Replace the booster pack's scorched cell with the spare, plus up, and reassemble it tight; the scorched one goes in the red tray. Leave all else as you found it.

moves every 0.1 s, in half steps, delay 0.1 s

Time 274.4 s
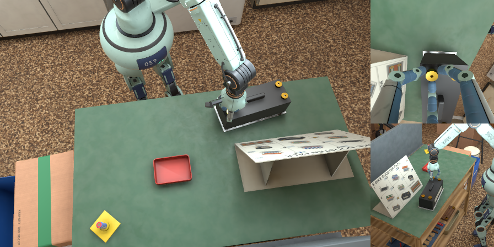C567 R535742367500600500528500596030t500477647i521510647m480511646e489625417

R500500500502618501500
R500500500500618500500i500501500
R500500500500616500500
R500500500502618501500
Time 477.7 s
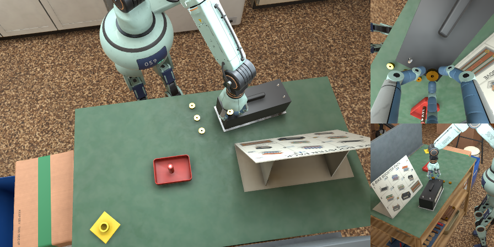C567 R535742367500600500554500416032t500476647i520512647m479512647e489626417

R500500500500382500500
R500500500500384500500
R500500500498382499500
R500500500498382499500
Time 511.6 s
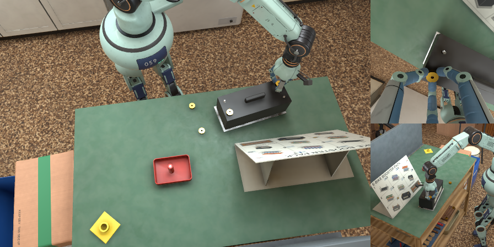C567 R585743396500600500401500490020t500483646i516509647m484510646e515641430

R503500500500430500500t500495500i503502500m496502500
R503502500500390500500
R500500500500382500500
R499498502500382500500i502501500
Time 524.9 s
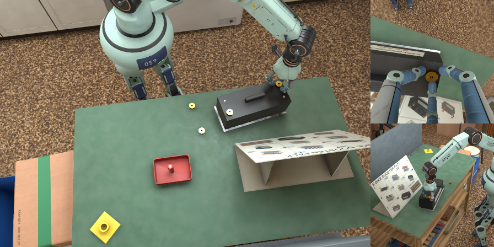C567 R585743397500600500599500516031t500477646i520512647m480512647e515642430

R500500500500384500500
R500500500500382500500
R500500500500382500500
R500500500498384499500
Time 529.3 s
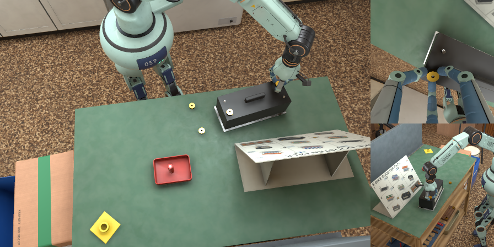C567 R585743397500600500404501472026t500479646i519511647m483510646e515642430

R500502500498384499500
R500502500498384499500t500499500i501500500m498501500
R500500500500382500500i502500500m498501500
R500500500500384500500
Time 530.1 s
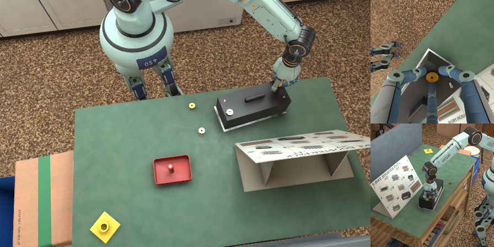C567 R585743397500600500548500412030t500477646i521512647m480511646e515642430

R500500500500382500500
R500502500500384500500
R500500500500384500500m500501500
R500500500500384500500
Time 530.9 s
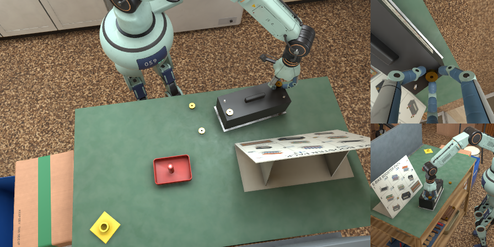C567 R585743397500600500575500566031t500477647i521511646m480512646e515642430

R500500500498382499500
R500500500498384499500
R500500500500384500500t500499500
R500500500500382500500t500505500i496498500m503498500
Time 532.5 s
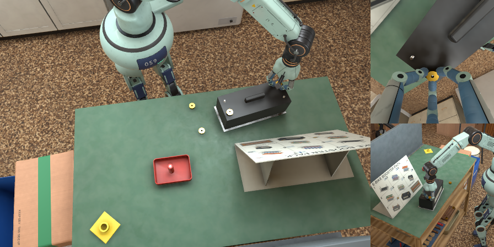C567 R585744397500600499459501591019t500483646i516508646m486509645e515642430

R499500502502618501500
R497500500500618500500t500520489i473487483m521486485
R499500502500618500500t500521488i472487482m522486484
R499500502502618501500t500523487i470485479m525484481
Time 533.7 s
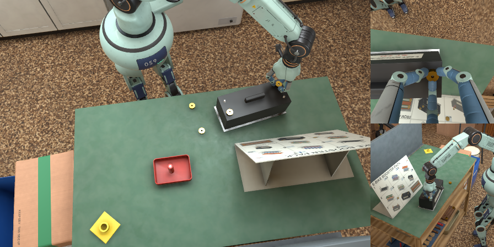C567 R585744396499600500595500467018t500483646i516508646m486508645e516642430

R502500504500552500500
R502500504500534500500
R502500504500526500500
R502500501500494500500
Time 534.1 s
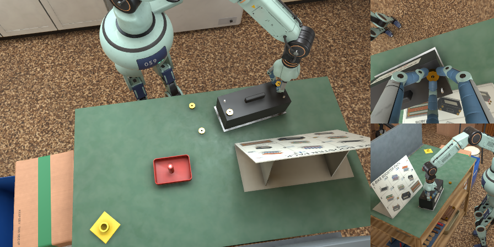C567 R585744396500600500576500435018t500483646i517507646m488510645e515642430

Ri467487477m524482480
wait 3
Rt501516492i477490487m517488489
Rt500504499i494498498m504497498
Rt500498500i501501500m499501500
Rt500497500i503502500m497502500
Rt500494500i505503500m494503500
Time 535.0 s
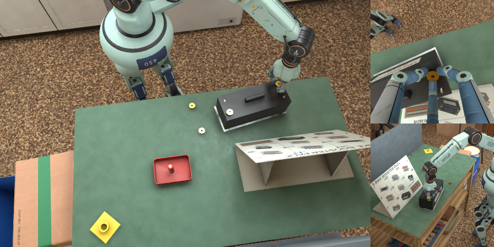C567 R585744396500600500580500440021t500482647i518508647m486510646e515642430

Rt500491500i507505500m491504500
Rt500490500i506505500m492503500
Rt500492500m495502501
Rt500495500i501501500m498500501
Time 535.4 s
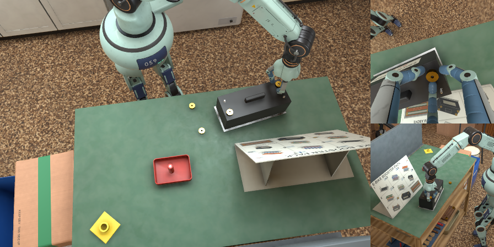C567 R585744396500600500580500441037t500473646i524512646m478514646e515642430

Ri499500500
Rt500503499i494497498m505496498
Rt500515495i482490492m517489492
Rt500524490i473485484m527484483
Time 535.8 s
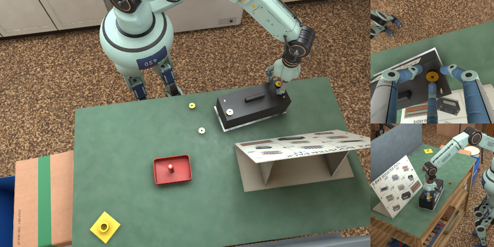C567 R585744396500600500580500441031t500473645i519511644m482510644e515642430

Rt500499501i505503502m495503502
Rt500491504i510506504m490507504
Rt500490505i511508505m488508505
Rt500495503i506504503m493505503
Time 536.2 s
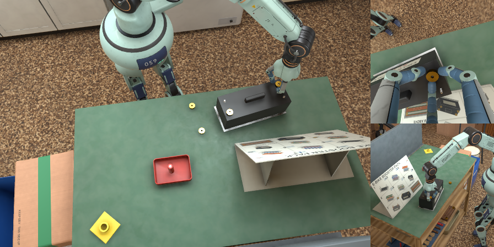C567 R585744396500600500580500441034t500474646i522512646m479512646e515642430

Rt500499501i501501501m498501501
R500498500i499499499
R500484500i498499499
R498468499t500501499
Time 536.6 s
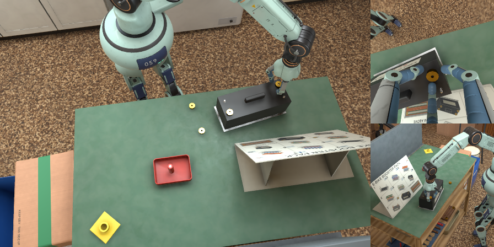C567 R585743396499600500580500441041t500472647i525514647m475514647e515642430

R495454496500498500500m501500500
R486452492
R462470481500496500500
R435488467
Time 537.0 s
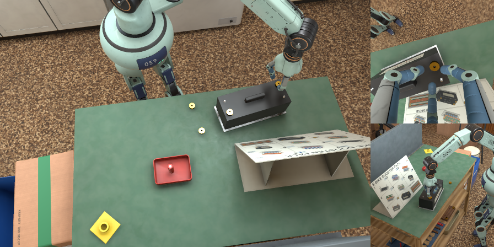C567 R582734395500600500581500442039t500473646i524514647m476514647e512637431

R410496453500496500500
R393498446500494500500
R386498442500494500500
R386500442500496503500
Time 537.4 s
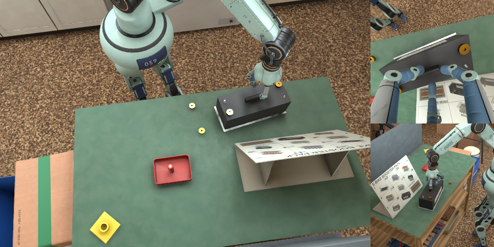C567 R561733385501600500584499445039t500473646i524514647m476514647e501627427

R387500441500496503500
R385500440499494502500
R386500442499494502500
R386502442499494502500
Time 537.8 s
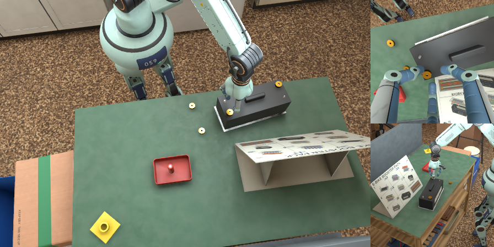C567 R536733372500600500586500448039t500473646i524514647m476514647e488620423

R392512444499494502500
R404532451500494503500
R432564464500494503500
R460590477499496502500
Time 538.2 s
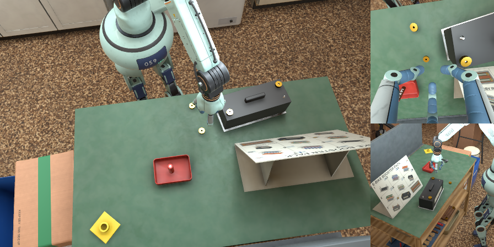C567 R513738361500600500588500453039t500473646i524514647m476514647e478619417

R483598490499496502500
R496590499500496500500
R499564502
R500538500498498499500
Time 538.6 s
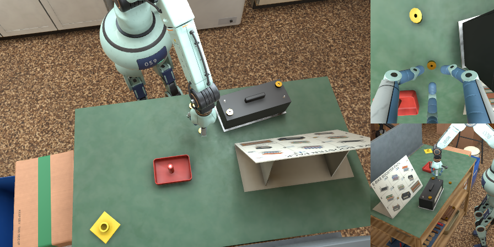C567 R510758359500600501589501455039t500473646i524514647m476514647e481628407

R502516501
hold
hold
hold
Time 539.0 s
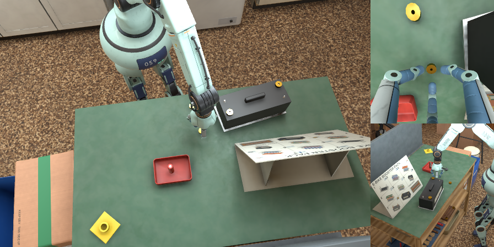C567 R510761359500600500590500456039t500473646i524514647m476514647e482631405

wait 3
R498508499
R497518498
R498524496499502502500
R500526497m501499499
R500524500t500503499i495497498m506496498
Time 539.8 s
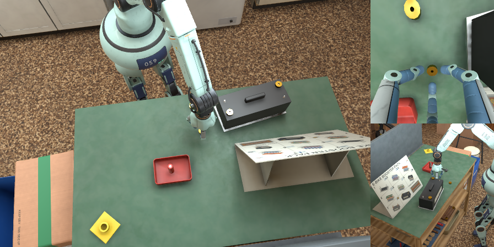C567 R510765359500600500590500456039t500473646i524514647m476514647e483633404

R499520502t500502500i498499500m502498500
R500510500t500503499i495497498m505497498
Rt500499501i501501501m499501501
Rt500503499i496497498m505497498
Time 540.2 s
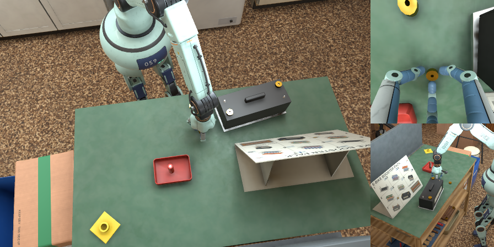C567 R510769359499600499589500455033t500475646i521512646m479512646e484635402

Rt500503501i498499501m502499501
Rm503498501
Rt500503501i499499502m502499502
Rt500505500i497498500m503498500
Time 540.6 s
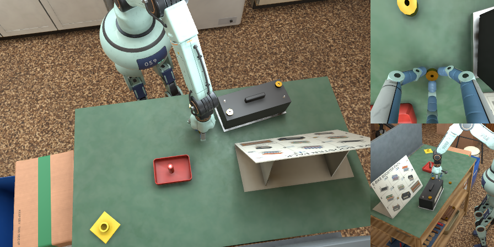C567 R510769359499600499589500455026t500478647i518511646m483510647e484635402

Rt500505500i496498500m505497500
Rt500505500i495497500m505497500
Rt500502499i497498499m504498498
Rt500506497i492495496m508495495
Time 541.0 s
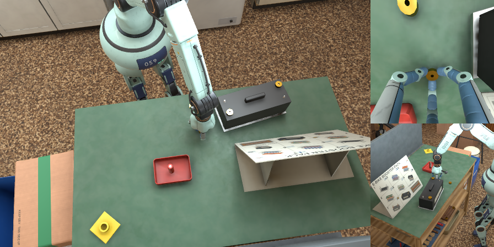C567 R510769359499600499589500455022t500481648i517510647m485509648e484635402

Rt500510494i487492492m513492491
Rt500511494i487492492m514492492
Rt500511495m513492493
hold
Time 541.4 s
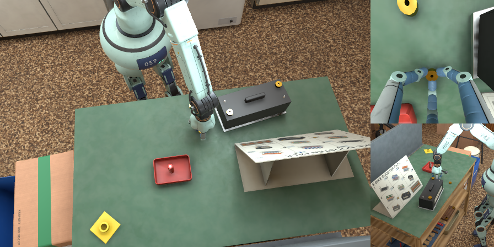C567 R510769359499600499589500455019t500481646i515509646m486508646e484636402

Ri488493494m512492494
hold
hold
R500486500500490500500
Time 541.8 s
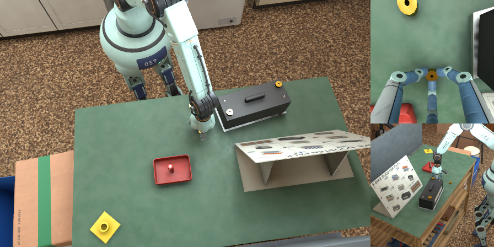C567 R510769359499600499589500455019t500481646i515509646m486508646e484636402

R500466500500476500500
R500436500500456500500
R500410500500438500500
R506390502500420500500
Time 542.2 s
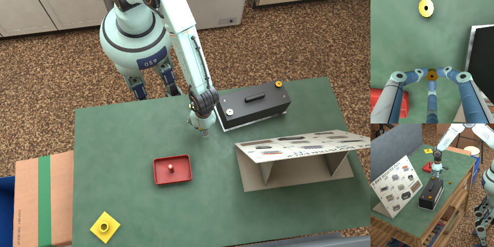C567 R510759359500600499598500479019t500481646i515509646m486508646e482631405

R516384505502408501500i489492494m512492493
R543404512502402501500
R573434522500402500500
R601466532500402500500
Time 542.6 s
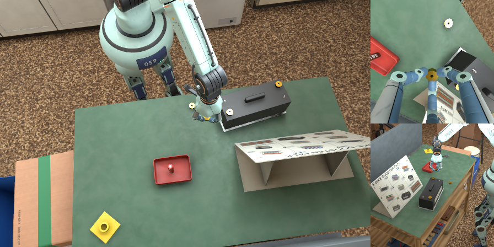C567 R519735361500600499583500555019t500481646i515509646m486508646e479619417

R616488539502406501500
R625498540500408500500
R623502539500410500500
R626502541501408498500
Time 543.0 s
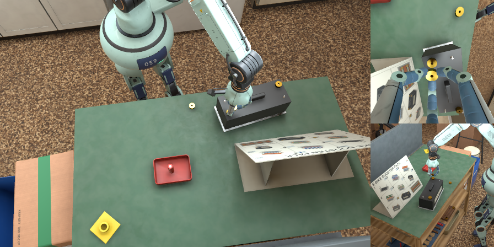C567 R545733370499600499527501596019t500481646i515509646m486508646e492625420

R626502541501410498500
R623500542500410497500
R622500541500410497500
R611502538501418498500i490491494
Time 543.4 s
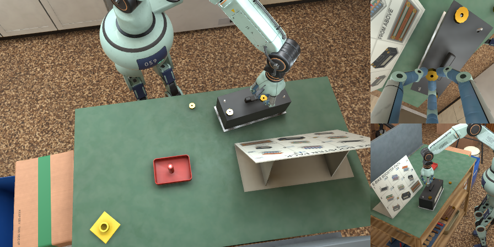C567 R569733378500600500467500594019t500481646i515509646m486508646e503633422

R596502532501430498500
R567500520500450497500
R540500513500468497500
R518500506500486497500
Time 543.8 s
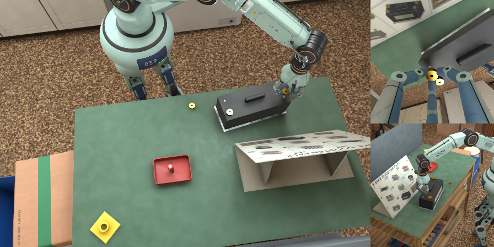C567 R588733383500600500428500569019t500481646i516508646m486508646e515646424

hold
hold
hold
hold
hold
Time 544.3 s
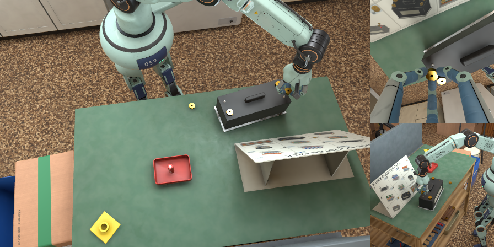C567 R589733384501600500426501567019t500481646i516508646m486508646e516647425

Rm511491494
hold
hold
R500514500
R500528500
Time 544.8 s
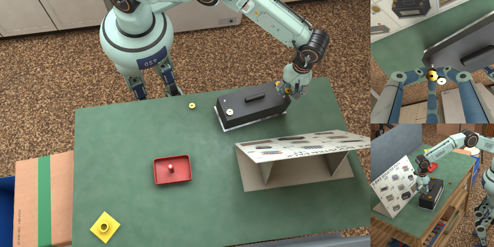C567 R589734384501600500426501567019t500481647i516508646m486508646e516647425

R499530502
R499524502500498500500
R500520500
R500516500
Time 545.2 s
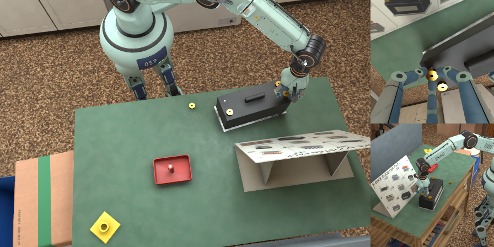C567 R589740384501600500425500566019t500481647i516508646m486508646e517650424

R500508500
hold
hold
R500502500
R500504500
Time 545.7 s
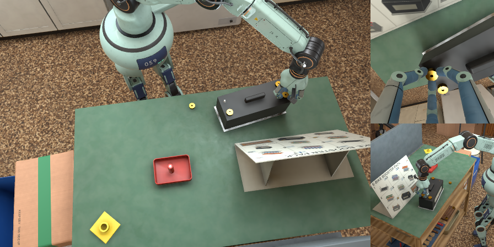C567 R589741384501600500425500566019t500481647i516508646m486508646e517650424

R500504500
R500504500
hold
R501502498500508500500
